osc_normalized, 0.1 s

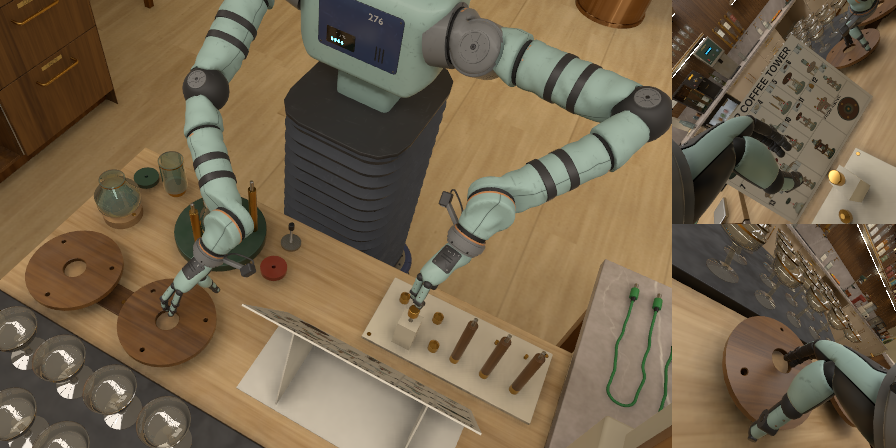R 598 -46 69, 0 -1 -100, 89 -45 0, 81, tips 12 -11 103, 18 89 104, 4 90 105. L 421 357 231, 0 0 -100, -98 21 0, 30, tips 10 -18 104, 17 -61 106, 3 -61 105. Base. Camera 1005 438 1115, -56 -26 -79, -51 85 8

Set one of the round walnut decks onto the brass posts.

[-0.003, 0.011, -0.040, 0.011, -0.002, -0.001, -1.00, 0.000, 0.000, 0.000, 0.000, 0.000, 0.000, 0.000, 0.000, 0.000, 0.000, 0.000, 0.000, 0.000, 0.000, 0.000, 0.25, 0.000, 0.000, 0.000, 0.000, 0.000, 0.000, 0.000, 0.000, 0.000, 0.000, 0.000, 0.000]
